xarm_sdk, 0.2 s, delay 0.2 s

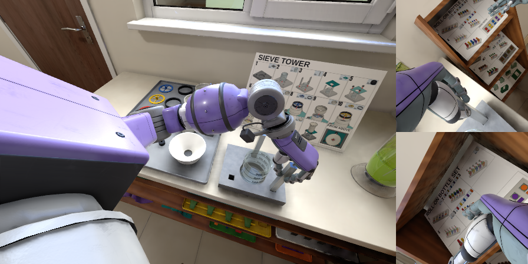R 264 -315 94, 98 21 0, 21 -98 0, 96, tips 15 -12 123, 21 106 124, 4 106 125, -13 107 122. L 456 67 122, 7 -5 -100, -24 97 -6, 8, tips 15 -33 124, 23 -54 124, 6 -58 126, -10 -43 55. Base. Head 50 46. Camera 149 61 498, 45 53 -72, 76 -65 0
right.set_servo_cartesian([263.8, -314.7, 93.9, 174.3, -89.9, 17.7])
right.set_gripper_position(850)
right.move_thumb(14.9, -12.1, 123.0)
right.move_index(21.1, 105.7, 124.2)
right.move_middle(4.0, 106.4, 125.3)
right.move_ring(-12.5, 106.7, 121.6)
left.set_servo_cartesian([455.6, 66.5, 121.6, -176.5, 3.1, -166.0])
left.set_gripper_position(72)
left.move_thumb(15.3, -32.8, 124.4)
left.move_index(23.2, -53.8, 124.3)
left.move_middle(6.3, -58.1, 126.4)
left.move_ring(-10.3, -43.0, 55.5)
base.move(0.0, 0.0, 0.0)
head.move(49.8, 46.3)

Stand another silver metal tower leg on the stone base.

right.move_thumb(14.9, -12.0, 123.1)
right.move_index(21.1, 105.6, 124.2)
right.move_middle(3.9, 106.3, 125.3)
right.move_ring(-12.6, 106.7, 121.6)
left.set_servo_cartesian([455.5, 66.5, 122.0, -176.5, 3.1, -166.0])
left.set_gripper_position(127)
left.move_thumb(15.2, -30.0, 124.5)
left.move_index(23.2, -57.2, 124.3)
left.move_middle(6.6, -60.8, 126.6)
left.move_ring(-10.2, -42.2, 56.1)
